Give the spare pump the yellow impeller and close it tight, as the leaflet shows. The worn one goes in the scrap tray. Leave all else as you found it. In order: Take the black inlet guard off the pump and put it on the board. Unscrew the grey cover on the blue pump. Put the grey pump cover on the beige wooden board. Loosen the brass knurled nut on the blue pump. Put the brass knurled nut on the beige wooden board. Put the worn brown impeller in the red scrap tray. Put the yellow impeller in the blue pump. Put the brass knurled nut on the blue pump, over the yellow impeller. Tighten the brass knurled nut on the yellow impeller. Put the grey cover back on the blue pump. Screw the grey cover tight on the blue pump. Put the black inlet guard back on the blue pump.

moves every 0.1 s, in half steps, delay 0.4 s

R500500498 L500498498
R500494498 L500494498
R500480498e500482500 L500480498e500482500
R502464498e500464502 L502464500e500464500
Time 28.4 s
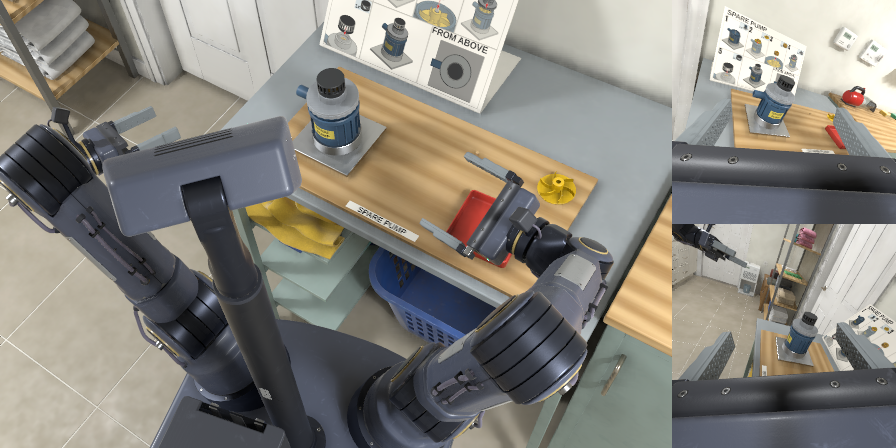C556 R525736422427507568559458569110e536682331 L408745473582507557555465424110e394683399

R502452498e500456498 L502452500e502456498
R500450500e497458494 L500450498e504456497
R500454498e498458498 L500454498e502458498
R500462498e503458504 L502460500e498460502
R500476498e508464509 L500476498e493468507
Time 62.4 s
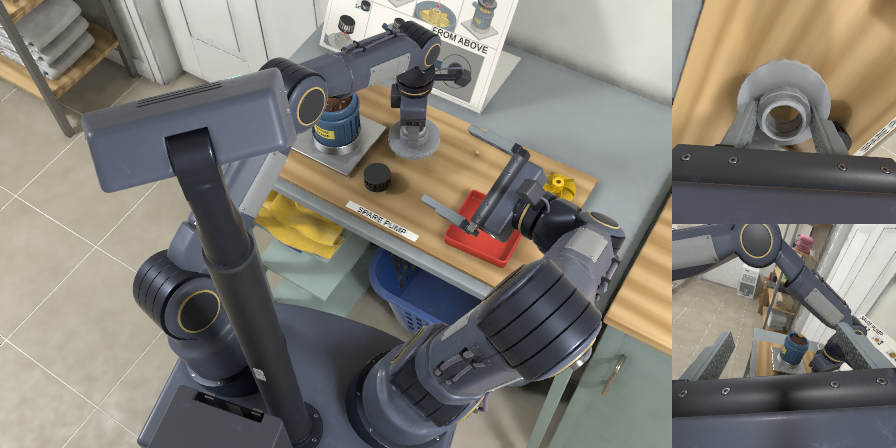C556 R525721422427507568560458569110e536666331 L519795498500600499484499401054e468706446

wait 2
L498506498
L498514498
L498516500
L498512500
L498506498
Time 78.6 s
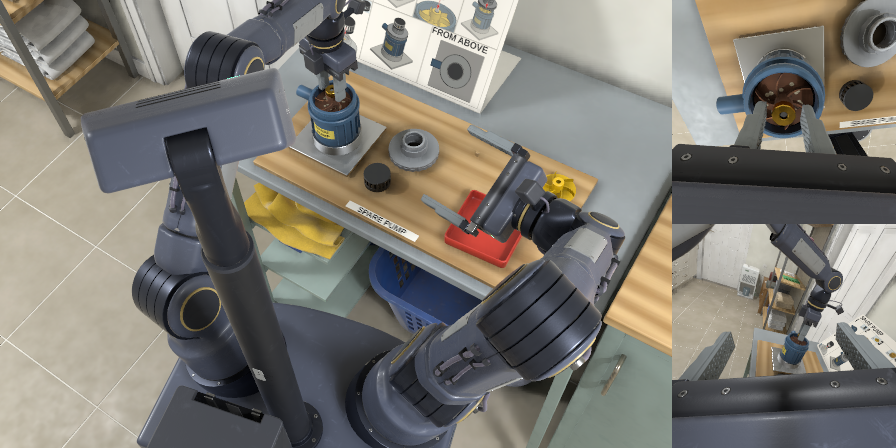C556 R525721422427507568559458569110e536666331 L479772510500600500560500420036e447688443

L500498498500606500500
L498498498500604500500
L497498496500604500500
L500498498500604500500
L500498498498606500500
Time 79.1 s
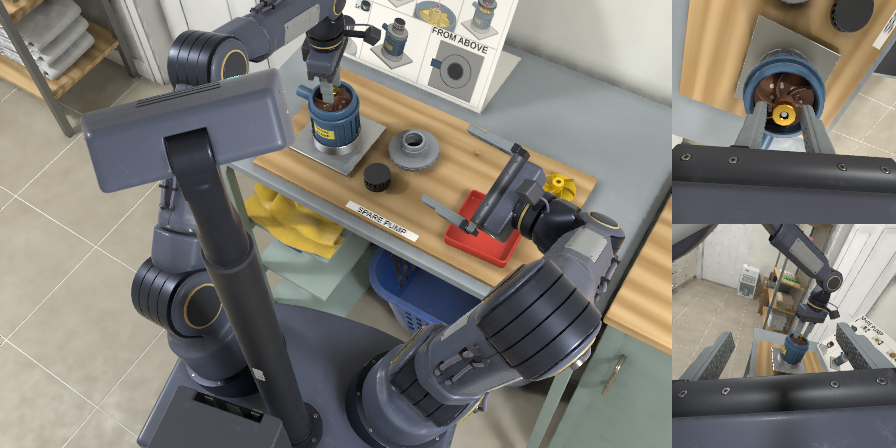C556 R525721422427507568559458569110e536666331 L479773510500600500462500407036e441689446

L500500498498608500500
L500500498500606500500
L498498498500604500500
L498498498500606500500
L498498498500608500500
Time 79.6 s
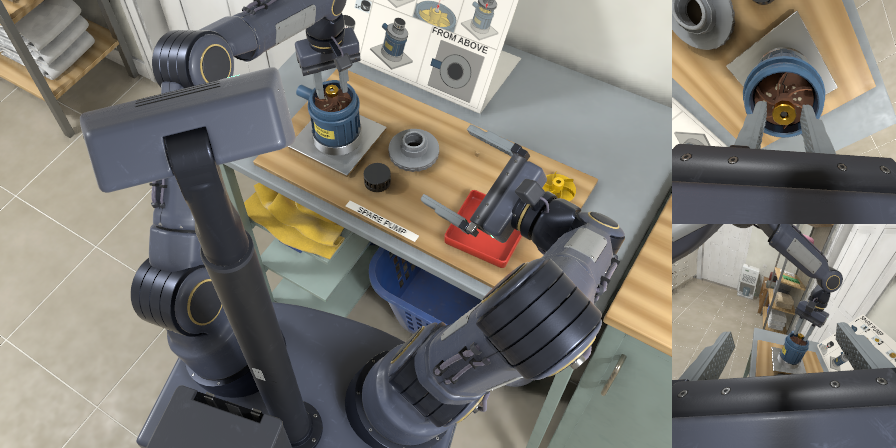C556 R525721422427507568559458569110e536666331 L479772510500600500402500482036e435691449

L500498498500608500500
L500498498500604500500
L498500498498606500500e480520514
L500500498498606500500
L500500498500606498500
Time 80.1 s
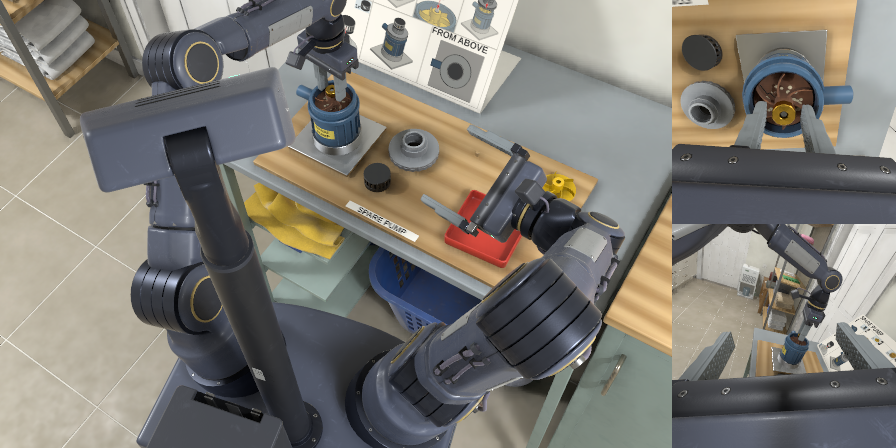C556 R525721422427507568559458569110e536666331 L479772510499600500434500575036e431693452

L500498498500606498500
L498498498500608500500
L498498498500604500500
L499498496500604500500
L500500498500606500500
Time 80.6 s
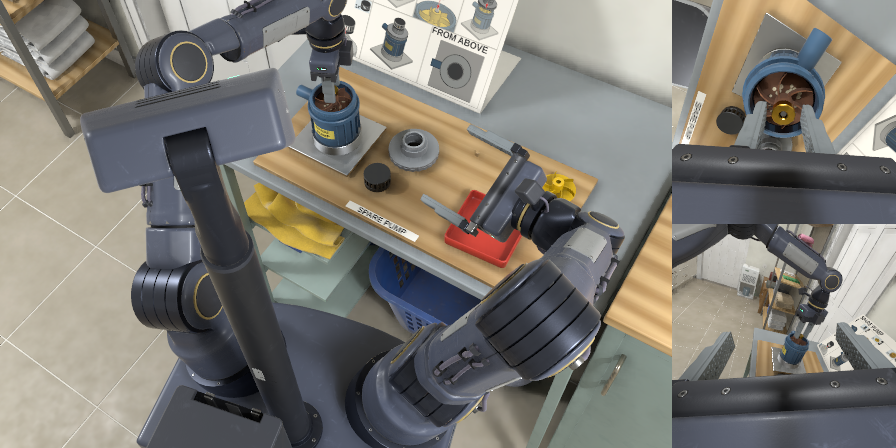C556 R525721422427507568560458569110e536666331 L479772510500600500528500596036e426697455

L500500498500600500500
L498498498500560500500
L500498498500520500500
L500498498
L500498498500500498464
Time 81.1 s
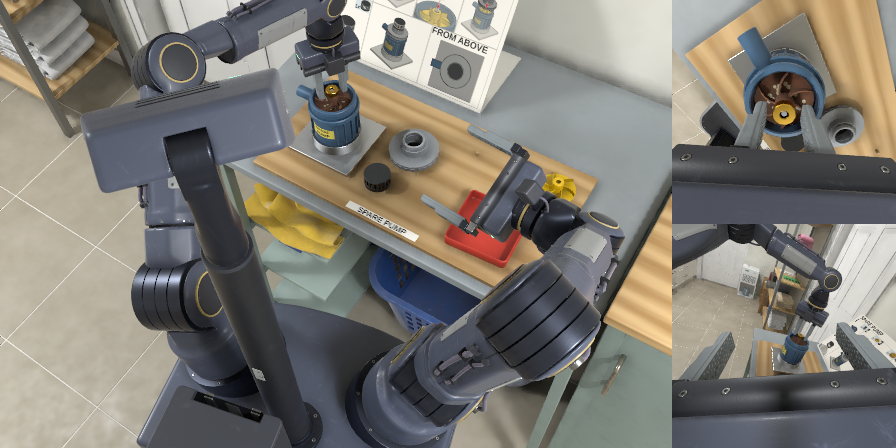C556 R525721422427507568559458569110e536666331 L479772510499600500596501527036e423700458

hold
hold
hold
hold
hold
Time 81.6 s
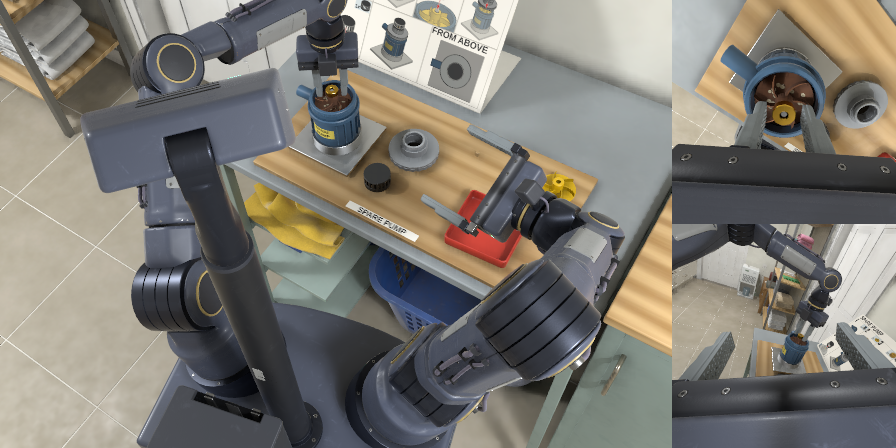C556 R525721422427507568559458569110e536666331 L479772510500600500600500500036e422701458

hold
hold
L498498498500454502500e502500500
L500498498500410502500
L500498498502394502500
L498498498502394502500
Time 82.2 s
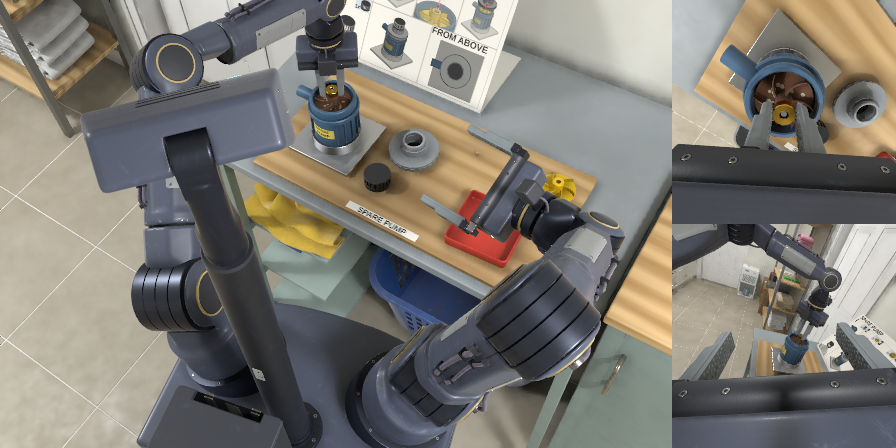C556 R525721422427507568559458569110e536666331 L479772510500600499600500500024e422701458

L498498498500394500500
L498498498500392500500
L498498498500394502500
L498498498500396502500
L500498498500392500500
